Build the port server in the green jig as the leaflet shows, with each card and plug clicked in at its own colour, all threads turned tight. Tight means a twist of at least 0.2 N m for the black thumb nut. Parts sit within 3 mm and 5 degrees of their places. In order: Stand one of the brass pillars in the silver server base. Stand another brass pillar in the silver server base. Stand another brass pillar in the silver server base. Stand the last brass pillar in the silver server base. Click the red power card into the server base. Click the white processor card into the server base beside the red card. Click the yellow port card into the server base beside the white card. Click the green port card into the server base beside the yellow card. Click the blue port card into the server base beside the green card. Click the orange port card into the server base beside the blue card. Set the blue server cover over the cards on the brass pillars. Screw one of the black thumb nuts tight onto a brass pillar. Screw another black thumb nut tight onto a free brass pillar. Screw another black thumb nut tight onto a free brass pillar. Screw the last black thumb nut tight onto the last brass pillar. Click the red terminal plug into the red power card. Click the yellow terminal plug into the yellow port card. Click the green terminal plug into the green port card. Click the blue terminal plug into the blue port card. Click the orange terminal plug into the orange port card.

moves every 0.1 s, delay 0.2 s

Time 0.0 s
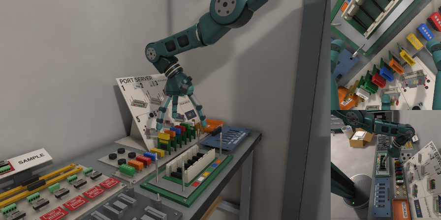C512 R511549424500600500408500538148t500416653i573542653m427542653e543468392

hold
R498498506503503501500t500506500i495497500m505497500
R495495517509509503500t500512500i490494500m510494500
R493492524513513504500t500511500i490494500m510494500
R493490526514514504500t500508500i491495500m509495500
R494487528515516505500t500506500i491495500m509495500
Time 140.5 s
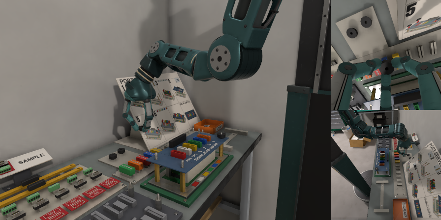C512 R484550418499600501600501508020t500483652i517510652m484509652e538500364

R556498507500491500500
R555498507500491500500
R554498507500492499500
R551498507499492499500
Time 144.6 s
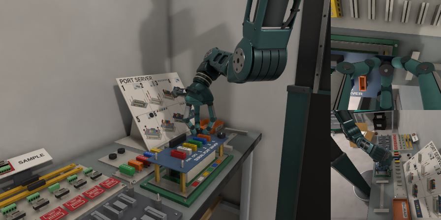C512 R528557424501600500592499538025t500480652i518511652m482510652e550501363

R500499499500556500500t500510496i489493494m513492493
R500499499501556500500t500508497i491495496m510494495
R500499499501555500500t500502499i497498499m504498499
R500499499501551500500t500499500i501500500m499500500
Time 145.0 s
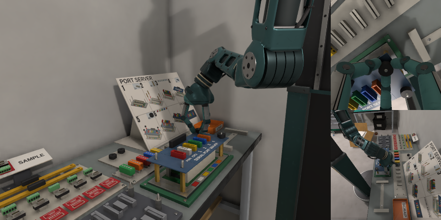C512 R528558424501600498591499459021t500482651i516509651m484509651e551503350

R499499499501518500500t500498500i501501500
R499499499501477500500i501501500m499501500
R500500500500453500500
R500500501500446500500
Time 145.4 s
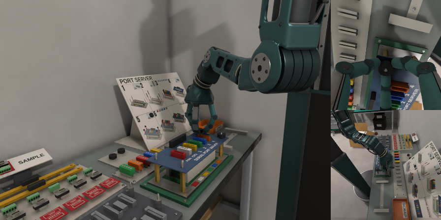C512 R528557423500600499566499425025t500479652i519511651m483510651e551504347

R500500501501445500500
R500500501500445500500t500499501i502501501m500500501
R500500501500445500500i500500501
R500499501500448500500t500504499i494497498m507496498
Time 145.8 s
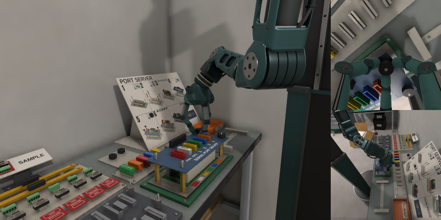C512 R528557423501600500600499495026t500479651i519511651m482510652e550502359

R500500500499481500500t500509496i487493494m513493494
R500500501499523500500t500510495i487492493m514492492
R500500500500547500500t500508496
R500499499501554500500t500507497i491495495m512493493
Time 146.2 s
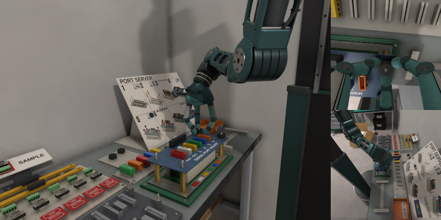C512 R528557424501600500592499540021t500481651i516509651m483510652e550501363

R499499500501555500500t500508497i489494495m513493493
R499500500500555500500t500507497i491495495m511494494
R500499500500554500500t500503499i496498498m505497498
R500499500501552500500t500499500i499500500m499500500
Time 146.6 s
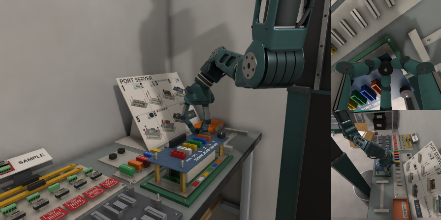C512 R528557423501600499592499461021t500481651i516509651m484509651e551503350

R499499500501522500500t500499500i501500500
R499500500501480500500t500498500i501501500m499500500
R500500500500455500500
R500500500500446500500
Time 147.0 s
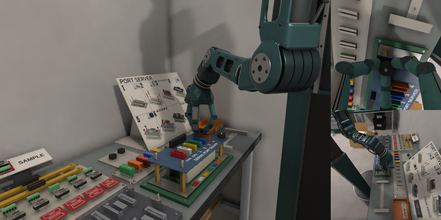C512 R528557423500600499565499424025t500480651i518511652m482510652e551504346

R500500500500444500500
R500500501500445500500t500498501i502501501
R500500501500445500500t500502501i501500501m502499500
R500500500499446500500i502501501
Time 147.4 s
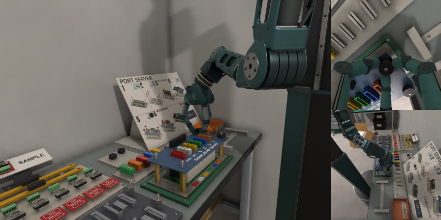C512 R528557423501600500600499493026t500479651i519511651m482510652e551502358

R500500500499477500500t500501499i497498499m503498499
R500500501499520500500t500504497i492495496m508495496
R500500500500546500500t500508496i486492494m514492493
R500500500500554500500i489494495
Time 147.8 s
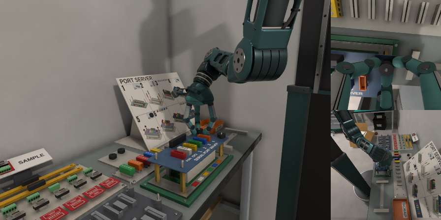C512 R528557424500600500591500541025t500480651i518511652m482510652e550501364

R500499500500555500500
R500499500501555500500m512493494
R500500500501554500500t500503499i496497498m505497498
R500499500500553500500t500499500i501500500m499500500
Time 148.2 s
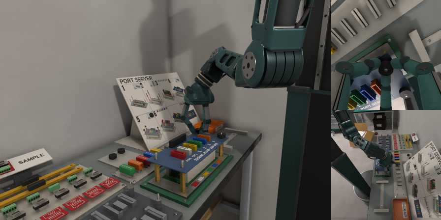C512 R528557423500600499593499463021t500481651i516509651m484509652e551503350

R499499500501539500500
R499499500501517500500t500499500i501501500m499501500
hold
hold
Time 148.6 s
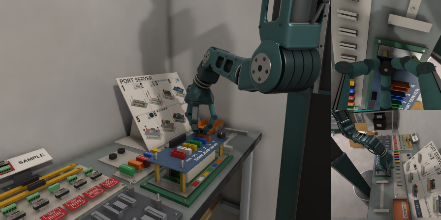C512 R528557424500600500551500414024t500479651i518510651m482510652e551504344

R500501500500500500500
hold
R500500499500495500500
R500500499499477500500
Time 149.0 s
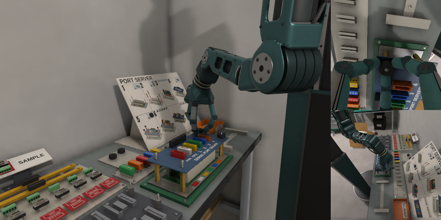C512 R528557424500600500550500414025t500479651i518510651m482511652e551504344

R500500500499458500500t500501500
R500500500500448500500
R500500501500445500500
R500500501500445500500
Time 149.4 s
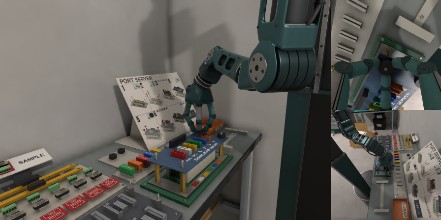C512 R528557423501600499587499451025t500479651i518511651m482511652e551503350

R500500501500445500500t500498501i502501501m502499500
R500500500500445500500t500502500i497498499m505497498
R500500500499455501500t500507497i491495496m511494495
R500500501499494500500t500511495i486492493m514492492
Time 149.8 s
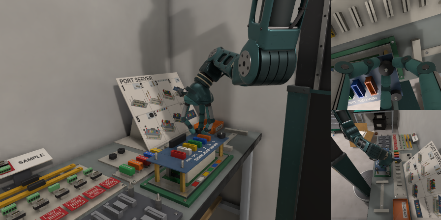C512 R528557423501600500595499532025t500479652i519511652m483510652e550501363

R500499501500533499500
R500499500500551500500t500508497
R500499500501555500500i489494495
R500499500501555500500t500507497
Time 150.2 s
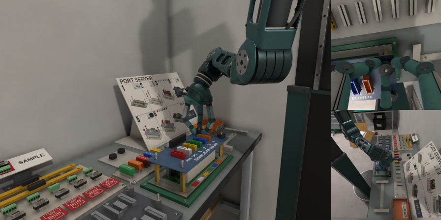C512 R528558423501600499600499505021t500482651i517510651m484509651e551502359

R501499500500555500500t500505497i492495496m509495495
R501499499500554500500t500501499i497499499m503498499
R500499499501546500500t500499500i500500499m499500500
R500499499501509500500t500499500i501501500m499501500
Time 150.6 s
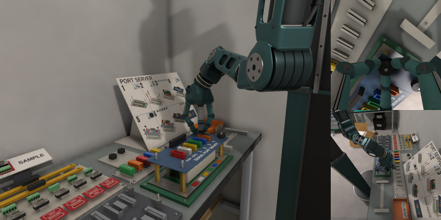C512 R528557424500600499571499430022t500481651i517510651m484509651e551504347

R500500499500469500500t500499500
R500500500500450500500
R500500501500445500500
R500500501500445500500
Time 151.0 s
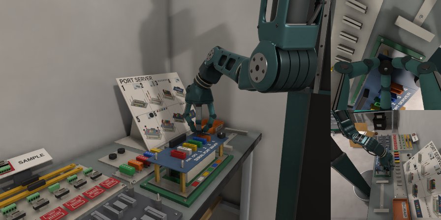C512 R528557423500600499586499450025t500479651i518511651m482510652e551503349

R500500500500445500500t500500501i500500501m501500501
R500500500500444500500t500499501m501499500
R500500500499452500500t500504499i494496498m507496497
R500500501499490500500t500509496i488493494m513493493
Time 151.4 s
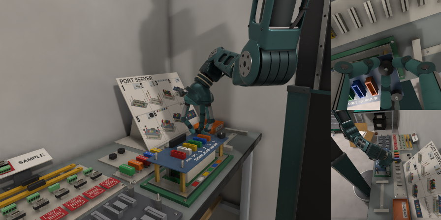C512 R528557423501600501595499530026t500479652i519511652m482510652e550501363

R500500501499530500500t500509496i487492493m514492493
R499499500500550500500
R499499500501554500500i490494494
R499499500501555500500
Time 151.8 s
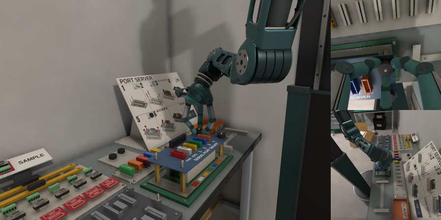C512 R528557423501600499600499507021t500481651i516509651m484509651e551502359

R499499500500555500500t500506497i492495496m509495495
R499499500500554500500t500502499i497498499m503498499
R500499500501548500500t500499500i500500501m499500500
R500499500501513500500t500499500i501500500m499501500
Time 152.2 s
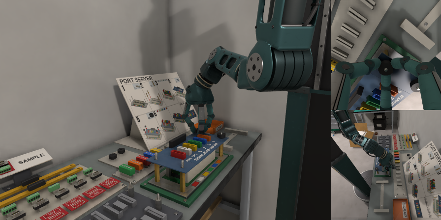C512 R528557423500600498573499432022t500481651i517510651m484509651e551504347

R500500500501473499500t500499500
R500500500500452499500t500499500i500500499
R500500501500446500500
R500500501500444500500m499500500
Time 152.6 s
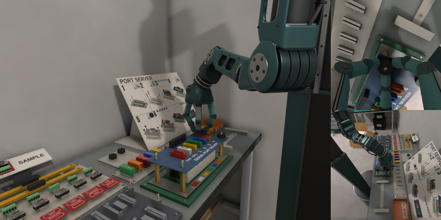C512 R528557423501600499585499448025t500478651i518511652m483510652e551503349

R500500501500444500500t500500501i500500501m498501501
R500500500500445500500t500502501i502501501
R500500500499450500500t500499500i501500500m501500500
R500500500499485500500t500503499i495497498m507496498
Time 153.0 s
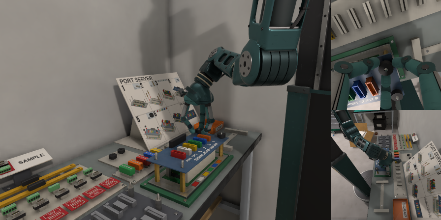C512 R528557423501600501596499528026t500479652i519511652m481511652e550501362

R500500500499527500500t500508497i488493495m512493495
R500500499500549500500t500511495i485492493m516491492
R500499499501555500500i488493494
R500499500501555500500t500509496
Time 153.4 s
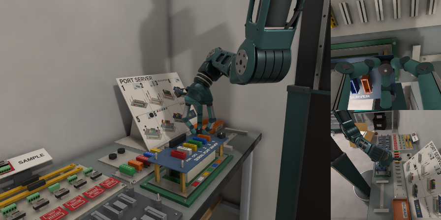C512 R528557423501600499600499509021t500481651i516509651m483510652e550502360

R499500500500555500500t500507497i491495496m511494495
R500499500500555500500t500503499i496498498m504498498
R500499500501550500500t500499500i500500499m499500500
R499499500502517500500t500499500i501501500
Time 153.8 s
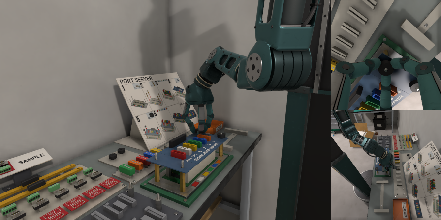C512 R528557423500600498574499433021t500480651i516509651m483510652e551504347

R499500500501476500500t500498500i501501500m499501500
R500500500500453500500
R500500501500446500500
R500500501500444500500t500501500
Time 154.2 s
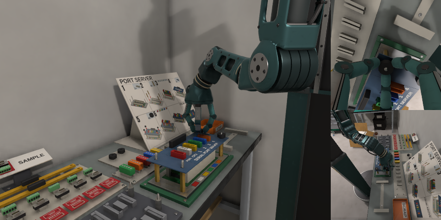C512 R528557423501600500584499446026t500478652i518511651m482510652e551503349

R500500501500444500500t500500501i501500501m501499500
R500500500499445500500t500499501
R500500500499447500500t500502499i496498499m505497498
R500500500499464500500t500508497i489494495m512493495
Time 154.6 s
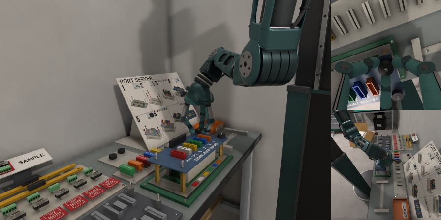C512 R528557423501600500596499526026t500478652i519511652m482510652e550501362

R500499501499485500500t500511495i486492493m515491492
R500499501500497500500
hold
R499499501500502500500
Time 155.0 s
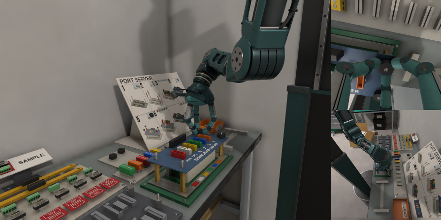C512 R528557423500600500582500557021t500481651i517510651m484509652e549500368

R500500501500519500500t500505498i491495496m510495495
R500500501500540500500
R500499501501552500500t500507497i490494495m512494494
R500499500501555500500t500508497i488493494m513493493
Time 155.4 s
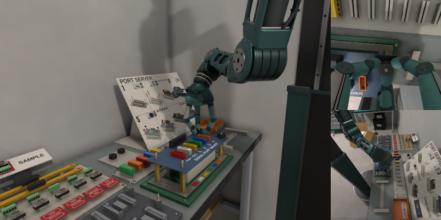C512 R528557423501600499595500530021t500481651i516509651m484509652e550501363

R500500500500555500500m514492493
R500500500500555500500i489494495m512493494
R501499500501554500500t500503499i495497498m505497498
R501499500501552500500t500499500i501500500m499500500
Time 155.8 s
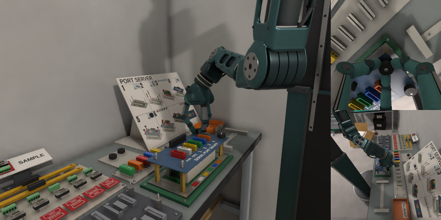C512 R528557423500600499586499450021t500481651i517510651m484509652e551503350

R500500500501521500500t500499500m499501500
R500500500500479500500t500498500i502501500m499501500
R500500500499455500500
R500500500500447500500
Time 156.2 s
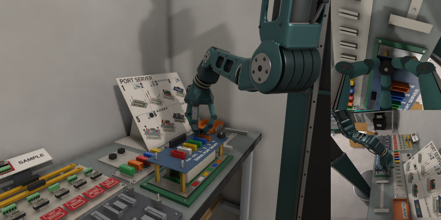C512 R528557423500600499569499428025t500479652i518510652m482510652e551504346

R500500500500444500500t500501499m500500499
R500500500500444501500t500499501i501501501m500500501
R500500500499445501500m500500501
R500500501499445500500t500503499i495497498m506496498
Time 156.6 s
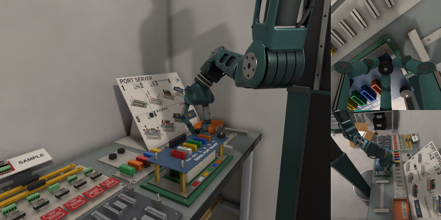C512 R528557423501600500600499502026t500478651i519511652m482511652e551502358

R500500501499473500500t500509496i488493494m512493494
R499500501499517500500t500512495i485491493m515491492
R500500500500546500500t500508497i490494495m512493493
R500499499501554500500t500505498i492496497m511494495
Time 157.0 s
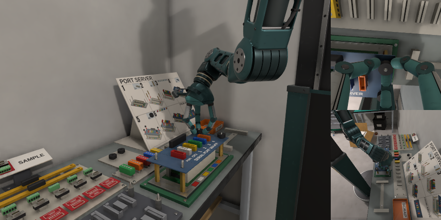C512 R528558424501600499594500534021t500481651i516509651m484509652e550501364

R500499499500555500500
R500500500500555500500t500507497i491495495m512493494
R500500500500555500500t500503499i495497498m506497498
R500500499501554499500t500499500i499500500m500500499
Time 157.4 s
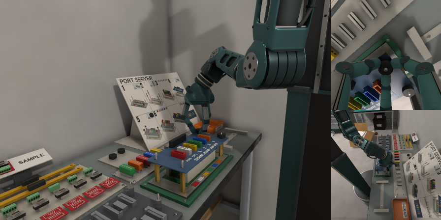C512 R528557424500600499589499454021t500481651i516509651m484509652e551503351

R499499500501529500500i501501500m499500500
R499500500501487500500t500499500i502501500m499501500
R500500500500458500500t500499500
R500500500499448500500t500499500
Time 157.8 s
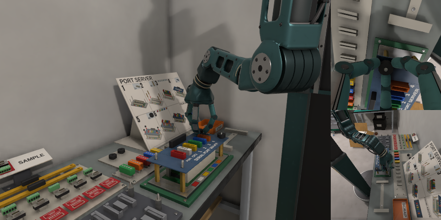C512 R528557423500600500567500426025t500479651i518511652m482510652e551504346

R500500500500445500500
R500500501500444501500
R500500500499444500500t500503501i498499501m502499500
R500500500499445500500t500501500i498499500m503498499
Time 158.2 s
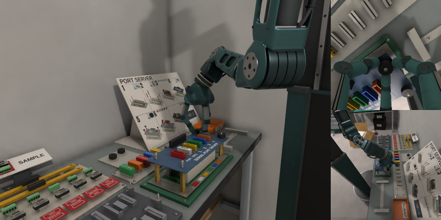C512 R528557424501600500600499497026t500478651i519511652m482510652e551502357

R499500500499465500500t500505498i493496497m509495496
R500500501499508500500t500508496i487493493m514492493
R500500500500542500500t500508496m514492492
R499499500500554500500
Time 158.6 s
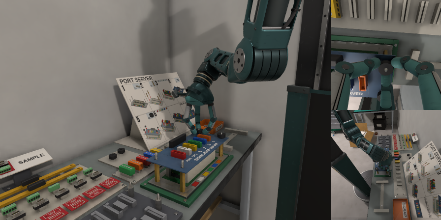C512 R528558424501600500593499537021t500481651i516509651m484509652e550501364

R499499500500555500500
R499499500501555500500
R499499500501555500500t500504498i494497497m507496496
R499499500501554500500t500501500i499500500m501500500
